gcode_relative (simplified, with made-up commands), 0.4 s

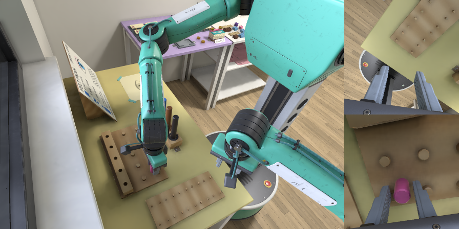R 616 3 35, 0 0 -100, -8 -100 0, 34. L 478 190 201, -17 -8 -98, 43 -90 0, 40. Base. Camera 812 344 733, -41 -55 -72, -85 53 8

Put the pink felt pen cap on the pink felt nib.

T1 G91 G1 X-0.8 Y0.0 Z-0.9 A-0.1 B0.0 C0.0 S0.0
